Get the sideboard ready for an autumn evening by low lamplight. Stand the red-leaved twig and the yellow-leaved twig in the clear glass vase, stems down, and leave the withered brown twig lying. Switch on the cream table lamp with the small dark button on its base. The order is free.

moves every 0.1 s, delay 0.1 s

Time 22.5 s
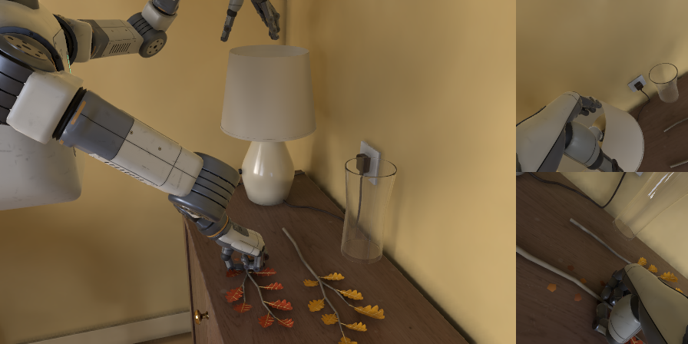C524 R491650453501600501598499521000t517536604i519558605m506543573r490540565l479539559e481567389 L494529509501600501404501471096t515512623i521394624m504394625r487393622l472396602e431532524

R498499499t501507498i501494499m500500497r500500497l501501497
R498492499m500500497r500500497
R499481499t501507497i502492497m500500497r500500497l500500498
R500471500t501508496i501491495m500500497r500500497l500500498
R500465501i501490495m500500497l500500498
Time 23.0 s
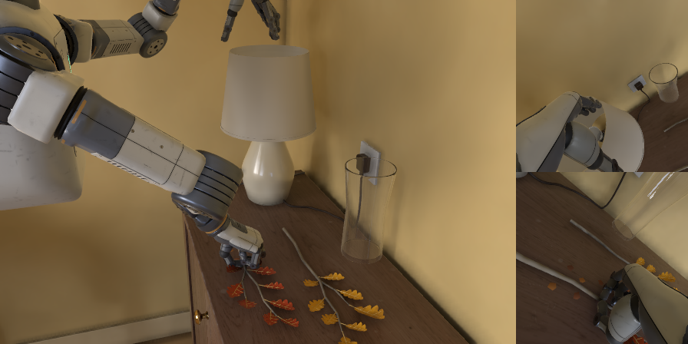C524 R491646453500600500598500522000t518540604i520555606m506544568r490540560l479540555e482566388 L494529509501600501404501471096t515512623i521394624m504394625r487393622l472396602e431532524

R501464500t501508496m500500497r500501497l500501498
R500477500t501509496
Rm500501498l500501499
R500500500r499501499l500501499
hold
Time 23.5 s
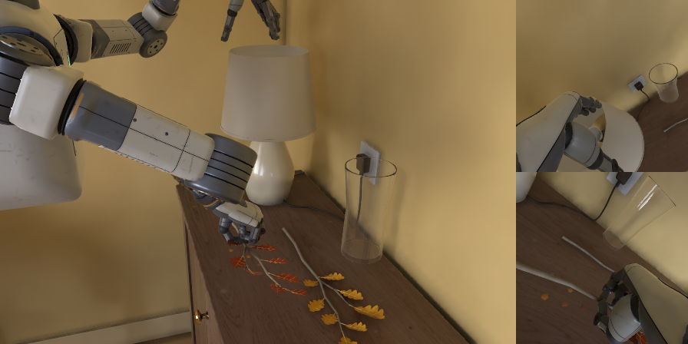C524 R490632453500600500598500522000t517540605i519554607m507544564r491541557l479541552e487559386 L494529509501600501404501471096t515512623i521394624m504394625r487393622l472396602e431532524

R501498500499500499500
R505486502496498497500r500502499
R510472503493496495500
R516462504491494493500
R521458504490493492500
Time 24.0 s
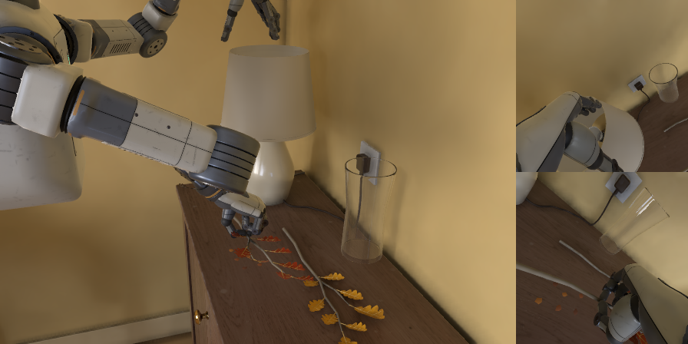C524 R492628453503600496597498524000t517540605i519555607m507545563r490542556l478541551e488555388 L494529509501600501404501471096t515512623i521394624m504394625r487393622l472396602e431532524

R525456505489493491500
R527457505489494491500
R528459504490494491500e505473505
R529459504490494491500e504474503
R531460504490494491500e502475506
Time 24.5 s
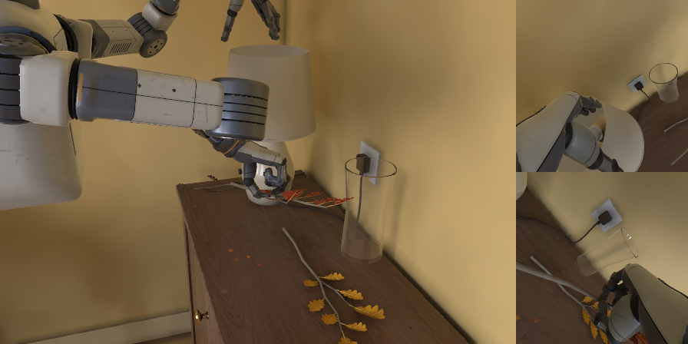C524 R507603455523595478592487538000t517540605i519555607m507545563r490543556l478541551e493539393 L494529509501600501404501471096t515512623i521394624m504394625r487393622l472396602e431532524

R530461504490494491500t502508496i502490493
R531461503490494491500
R531461503490494491500
R531462504490494491500
R531463503490494490500
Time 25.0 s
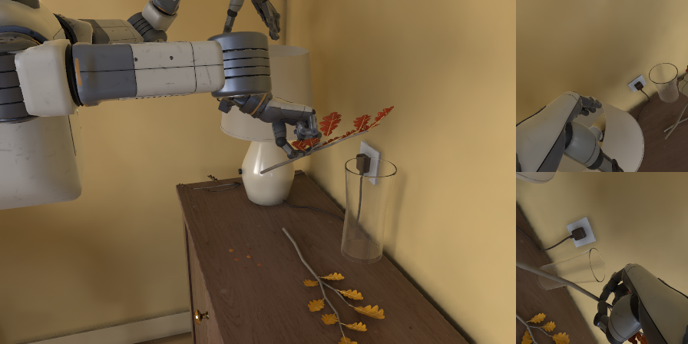C524 R525581456541584464584481551000t517540605i519555607m507545563r490543556l478541551e493525395 L494529509501600501404501471096t515512623i521394624m504394625r487393622l472396602e431532524

R532462502490494490500
R533462502490494490500
R534463502490495490500
R534464502490495489500
R535465501489494488500
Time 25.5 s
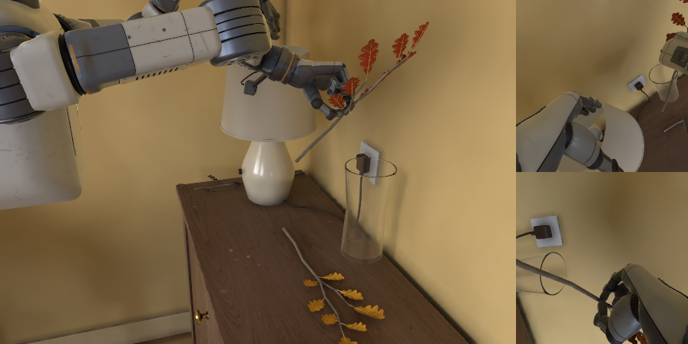C524 R543560458559567454574478564000t518540605i519555607m507545563r490543556l478541551e491514398 L494529509501600501404501471096t515512623i521394624m504394625r487393622l472396602e431532524

R534467500488494488500
R532470500489495489500
R529476499490496490500e500505504
R524482499492497491500e502512501
R518488499493497493500e502510501
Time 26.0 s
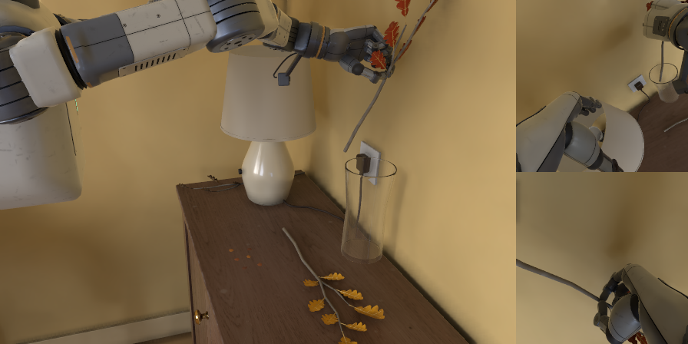C524 R560543458574545449564478574000t518540605i519555607m507545563r490543556l478541551e489511400 L494529509501600501404501471096t515512623i521394624m504394625r487393622l472396602e431532524

R509494500496498496500e501505500
R502498500t501508497i502489492
hold
hold
R499513500
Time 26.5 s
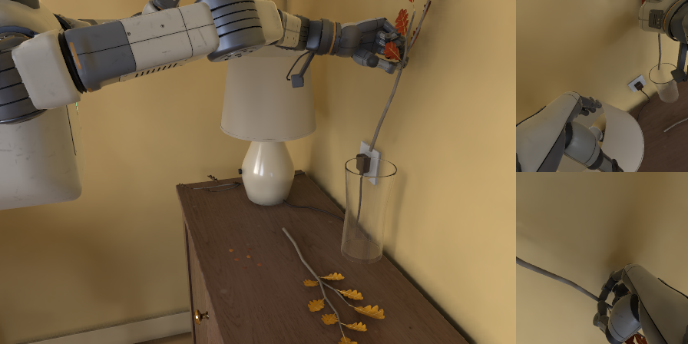C524 R567538458579534449560479577000t518539605i520554607m507545563r490543556l478541551e490514401 L494529509501600501404501471096t515512623i521394624m504394625r487393622l472396602e431532524

R498527500499499501500e503514500
R497538501497499502500e503524500
R497542502497499502500e502529503
R496545503497499502500e500530504
R496545503498499502500e497525506
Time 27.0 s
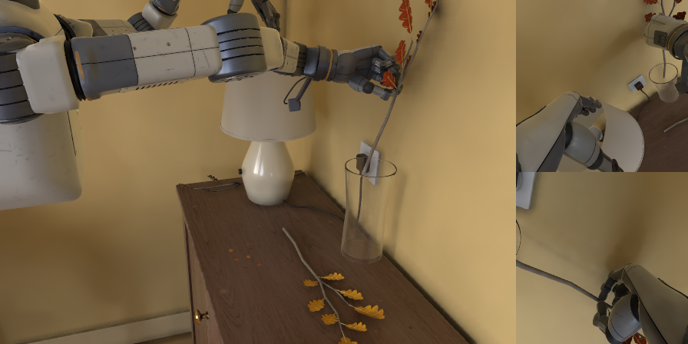C524 R565553458579534448559482579000t518539606i521554607m507545563r490543556l478541551e491523401 L494529509501600501404501471096t515512623i521394624m504394625r487393622l472396602e431532524

R496546504498499502500e494521511
R497544505497499502500e491520515
R497542505497499502500e489520514
R497537505498499502500
R497530504499499502500
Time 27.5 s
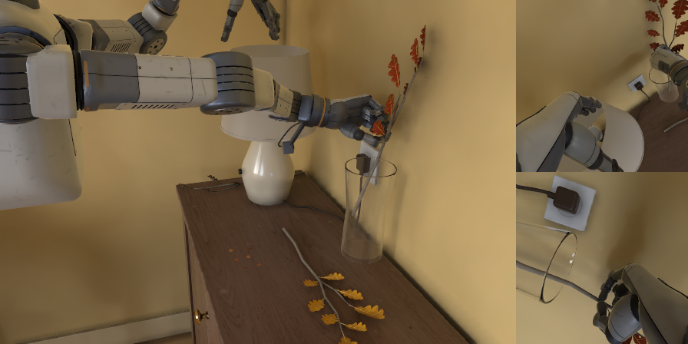C524 R564577460578534448558488580000t518539606i521554607m507545563r490543556l478541551e487536407 L494530509501600501404501471096t515512623i521394624m504394625r487393622l472396602e431532524

R498523503499499502500
R499517503499499501500
R499512502t501506497i500491493
R499506501t500502499i500497498
Rt500499500i500501500
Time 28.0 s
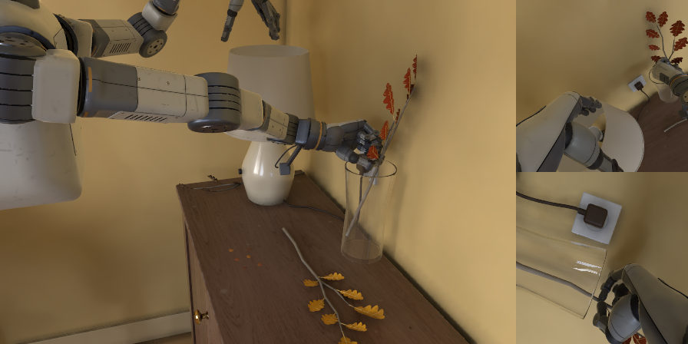C524 R562589462578535448558491581000t518539606i521554607m507545563r490543556l478541551e482544412 L494529509501600501404501471096t515512623i521394624m504394625r487393622l472396602e431532524

Rt500497500i500503500
Rt500495500i500505500
Rt499488499i498514500m500499505r500498504l500500503
Rt499488500i497512500m500500506l500499503
Rm500500506r500498507l501498506
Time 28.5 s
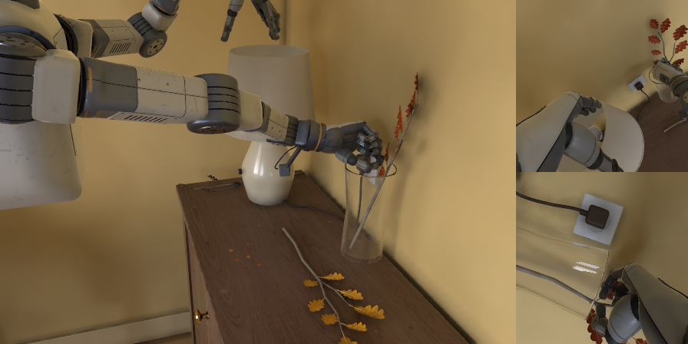C524 R562589462578535448558491581005t518533606i521561607m507544564r490543557l478541552e482544412 L494529509501600501404501471096t515512623i521394624m504394625r487393622l472396602e431532524

Rt499497501i497503500m500500506r500500504
Rt499499501m500499505r500500504l500500503
Rr500500502l500500502
Rr500500502
Rr500500502
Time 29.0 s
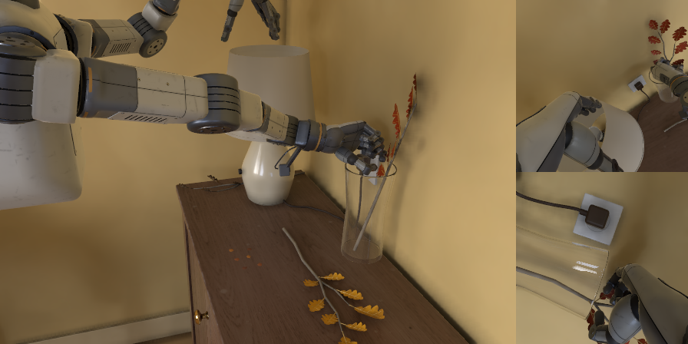C524 R562589462578535448558491581017t517525606i517569607m507543573r490541564l479540558e482544412 L494529509501600501404501471096t515512623i521394624m504394625r487393622l472396602e431532524

Rl500500501
Rr500499501
R498500501
R489499505
R478497511
R468494517
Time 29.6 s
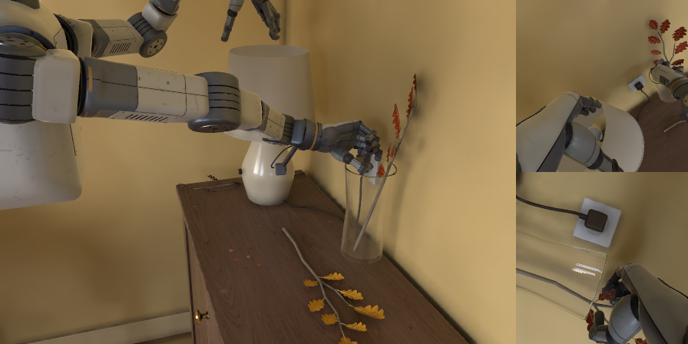C524 R559589463578535449557491581017t517525606i517569607m507543574r490540566l478540559e482543412 L494529509501600501404501471096t515512623i521394624m504394625r487393622l472396602e431532524

R462493519t501505500i501496501
R463495516503501503500
R469498509507503507500t500503500i500498500e502498497
R476504500511504510500t500502499i500498499r500500499e507503489
R481510493513505512500t500501500i500499500r500501500e510505483
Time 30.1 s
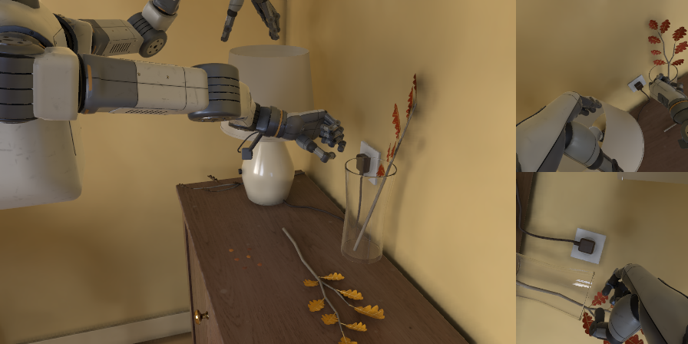C524 R542586471576541450559489580011t518529606i518566608m507543574r490540566l478540559e482540413 L494529509501600500404501471096t515512623i521394624m504394625r487393622l472396602e431532524

R484514490513505512500t500500499i501496499r500500499e510508481
R486517487513506512500t500500501i500499500r500500501e509510480
R488521485513506512500t500503499i500496499r500500499l501500499
R491523484512506512500t500500501i499501501r500500501l501499500e507507480
R493525483512507513500t500499500e507501481
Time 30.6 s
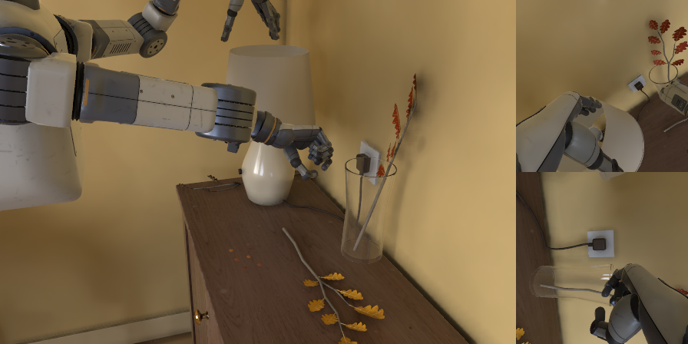C524 R532597464557570458570485570007t517531606i518563607m507543574r490540565l479540559e488544403 L494529509501600501404501471096t515512623i521394624m504394625r487393622l472396602e431532524

R495526482513507513500l500500501e508498481
R497526481512507512500t500499500i500501500e507501479
R498526481512507512500
R499527481512507512500
R501527482512508512500
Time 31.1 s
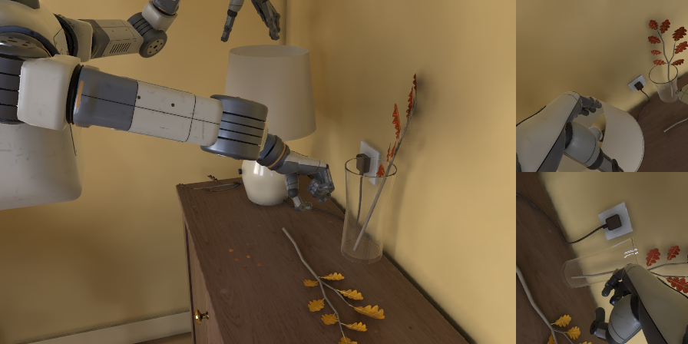C524 R529612455533590471582488556010t517529606i518565608m507543574r490540566l479539560e491546391 L494529509501600501404501471096t515512623i521394624m504394625r487393622l472396602e431532524

R502528483512508511500
R503529482513508511500
R503528483513507511500
R503528484512507511500
R502524489511506509500
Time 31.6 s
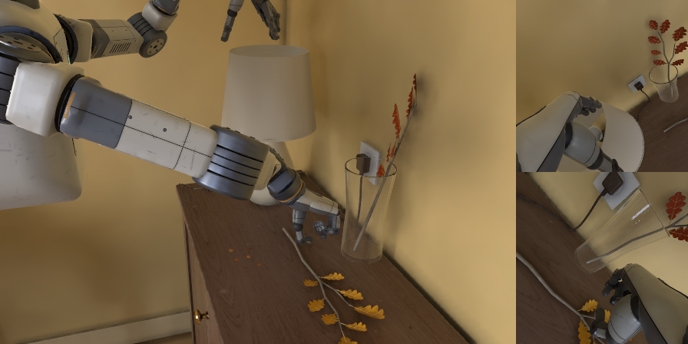C524 R530628446509599490591496542010t517529606i518565608m507543574r490540567l479539560e491553379 L494529509501600501404501471096t515512623i521394624m504394625r487393622l472396602e431532524

R502518493509505507500
R501510496
R500503498501501501500
hold
hold
R500516505
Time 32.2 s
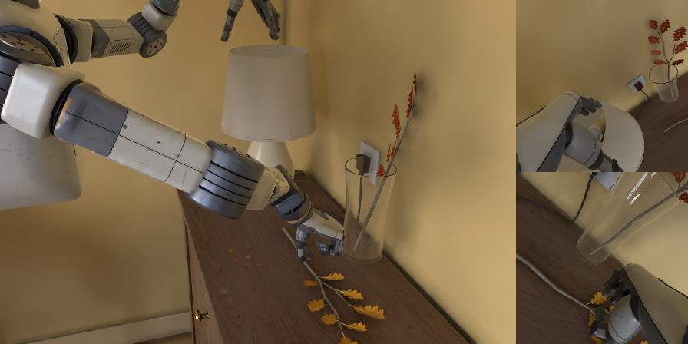C524 R530634444500600500593500536010t517529606i518565608m507543574r490540567l479539560e489557374 L494529509501600501404501471096t515512623i521394624m504394625r487393622l472396602e431532524

R499532509
R498534509
R500526505
R500520502
R499513500
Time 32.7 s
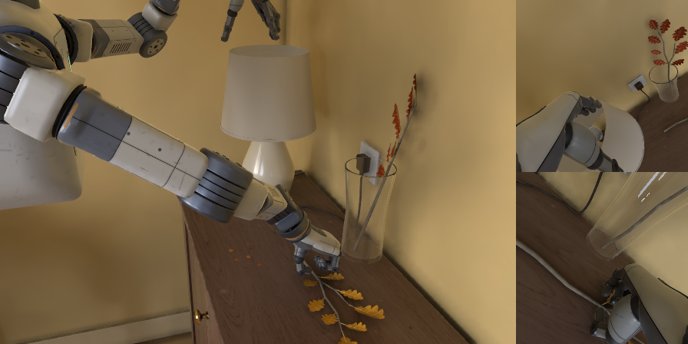C524 R529646447500600500593500536010t517529606i518565608m507543574r490540567l479539560e484564383 L494529509501600501404501471096t515512623i521394624m504394625r487393622l472396602e431532524

R500506500
R499505500
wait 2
Rt500504501i500496502
Ri500496501
hold
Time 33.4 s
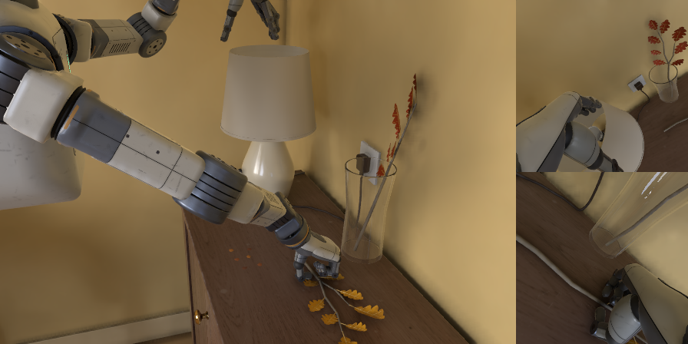C524 R530649447500600500593499536009t517529606i518564607m507543574r490540567l479539560e483565385 L494529509501600501404501471096t515512623i521394624m504394625r487393622l472396602e431532524

Rt500503500i500496501
Ri500496501
Rt500498500i500496501
Ri500496500
Ri500496500
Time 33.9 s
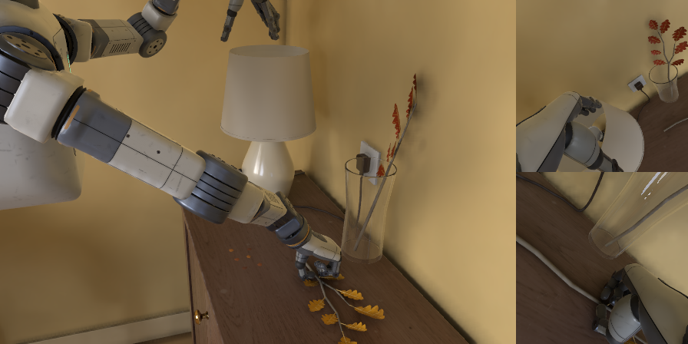C524 R530649448501600500593499536002t517534606i518558607m507543574r490540567l479539560e483565385 L494529509501600501404501471096t515512623i521394624m504394625r487393622l472396602e431532524

Ri500496501
Ri500496501
hold
Rt501500500i500501500
Rt501505499i500497499m500500499r500500498l500500499
Rt501509496i501493496m500500497r500500497l500500497
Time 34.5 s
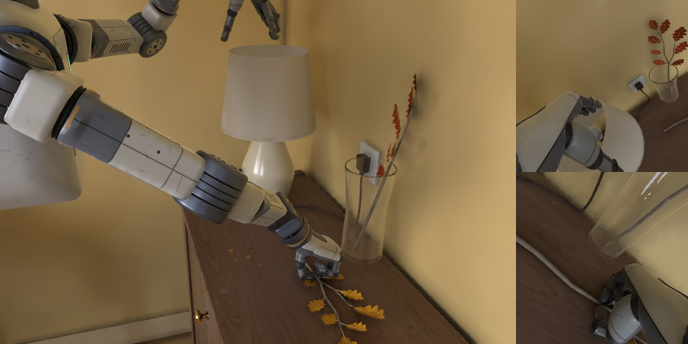C524 R530649448501600500593499536002t517532606i519553607m507543574r490540567l479539560e483565385 L494529509501600501404501471096t515512623i521394624m504394625r487393622l472396602e431532524

Rt502511495i502491495
Rt501509496m500500497r500500497l501500497
R498501499t501509496i502491496m500500497r500500497l501501498
R498495499m500500497r500500497l501501498
R499485499m500500497r500500497l500500498
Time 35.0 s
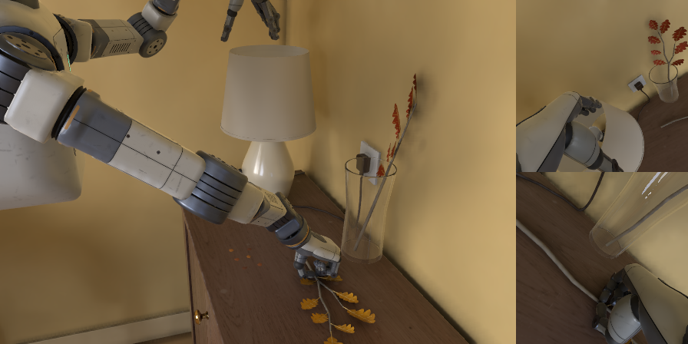C524 R530650447500600500593500536000t518536605i519552606m507543570r490540562l479540556e483565385 L494529509501600501404501471096t515512623i521394624m504394625r487393622l472396602e431532524

R500475500i502491494m500500497r500500497l500500498
R500467501
R500463500m500500497r500501497l500501498
R500470500
R500485500
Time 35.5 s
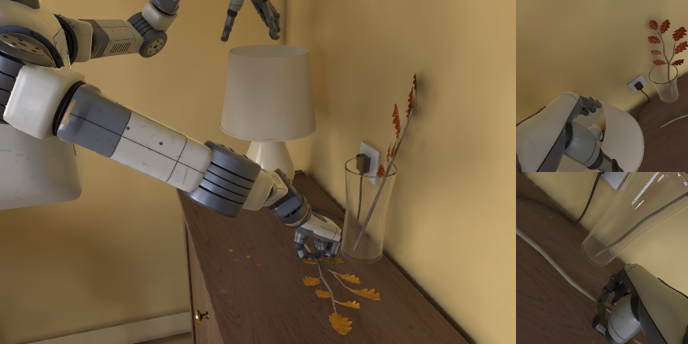C524 R529636447500600500593500536000t518536605i519552607m507543565r491540558l479540553e488558378 L494529509501600500404501471096t515512623i521394624m504394625r487393622l472396602e431532524

Rm500501499r499501499l500501499
hold
hold
R500486502497497497500m500501499r500502499l500500499
R501471503494493494500
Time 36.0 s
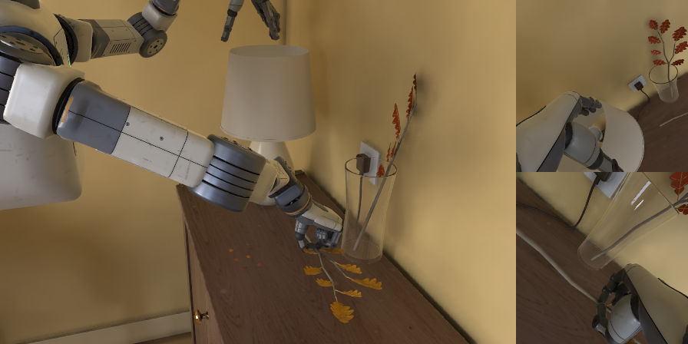C524 R529631447500600499593500537000t518536605i519552607m507544563r490542556l478542551e489556377 L494529509501600501404501471096t515512623i521394624m504394625r487393622l472396602e431532524

R503461504492490492500
R503457505490489491500
R504455506490489490500
R506454507490488490500e506478502
R508454508490488490500e505478504
